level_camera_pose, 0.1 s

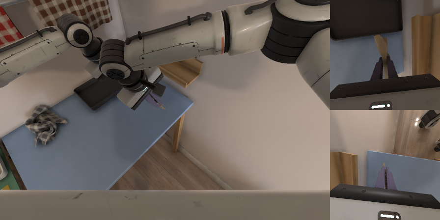R -29 426 319, 26 92 28, -64 38 -66, 4. L -150 426 431, 27 92 28, 63 -38 67, 15. Base. Head 0 56. Camera 573, 0 83 56, 100 0 0
R493606330526592528436538434004 L463606358527592528563462567015 B500500500 E500500

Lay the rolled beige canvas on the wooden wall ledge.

R494604331528591530437540434006 L464604359528592529563460567013
